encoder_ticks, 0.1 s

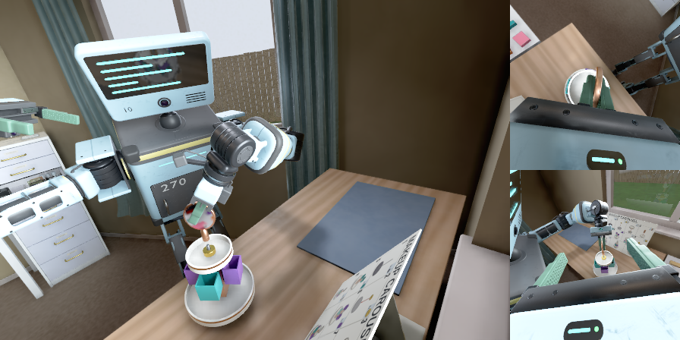R joints 103 64 0 121 -59 85 8, 342 -266 546, 48 81 -34, 87 -49 6, 110. L joints 119 10 -69 76 -65 91 -56, 481 -67 289, -35 -48 -80, -81 59 0, 8. Torso joints 375. Base. Camera 965 -141 589, -81 42 -40, 51 85 -14
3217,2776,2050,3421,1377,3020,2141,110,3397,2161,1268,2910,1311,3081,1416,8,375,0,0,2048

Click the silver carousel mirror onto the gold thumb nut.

3216,2777,2051,3421,1378,3019,2140,110,3393,2162,1266,2913,1308,3079,1414,0,375,0,0,2048
